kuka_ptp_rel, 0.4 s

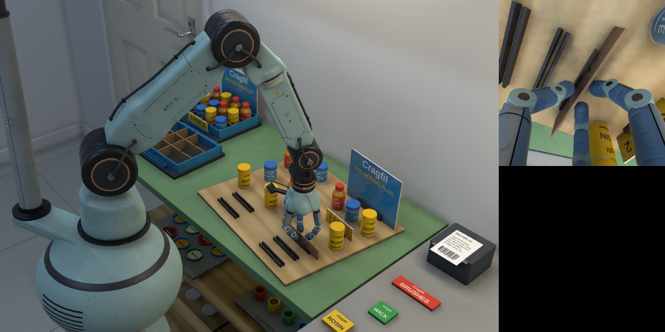R joints 45 41 113 7 23 -22, 316 -330 43, 0 -1 -100, 87 -50 1, 21, tips 0 -18 147, 16 9 147, -16 9 147. Torso joints 323. Base. Camera -823 -794 1064, 73 40 -55, 48 -88 0

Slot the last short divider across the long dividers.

GRIP(8.3)
SET_thumb({thumb_x 0.0, thumb_y 6.2, thumb_z 0.1})
SET_index({index_x -5.3, index_y -3.3, index_z -0.1})
SET_middle({middle_x 6.0, middle_y -4.0, middle_z -0.1})
